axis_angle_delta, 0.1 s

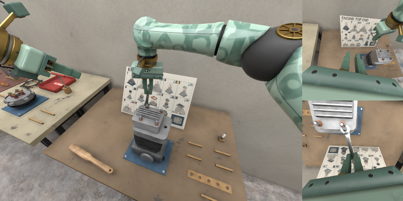R 565 13 284, 3 0 -100, 8 100 0, 10. L 493 236 404, 58 -40 -70, -57 -82 0, 15. Base. Head 0 41. Camera 181 1 569, 75 0 -66, 0 -100 0

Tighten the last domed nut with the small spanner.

right position: 0.0 0.0 0.0; rotation: -0.17 0.68 0.71 0.5; gripper: 0.0
left position: -0.1 0.0 0.1; rotation: 0.54 -0.84 0.07 0.1
base: 0.0 0.0 0.0
